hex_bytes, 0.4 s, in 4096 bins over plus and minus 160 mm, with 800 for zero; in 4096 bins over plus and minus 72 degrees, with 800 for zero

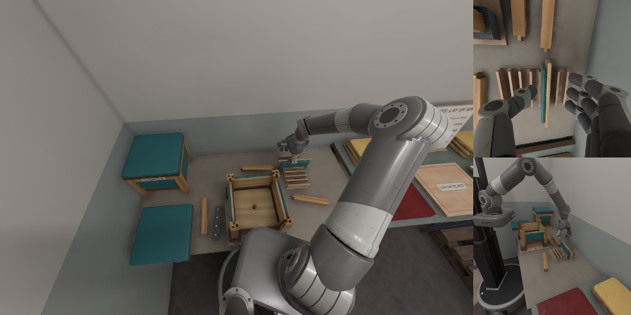R 310 795 586, -1 98 17, -7 -17 98, 55, tips 0 -40 176, 30 38 178, 0 38 178, -30 38 178. Base. Head 19 55. Camera 962, 0 82 58, 100 0 0

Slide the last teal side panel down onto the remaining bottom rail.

5387A98D5800800800A2C800800800800800800800800800800800800800800800800800
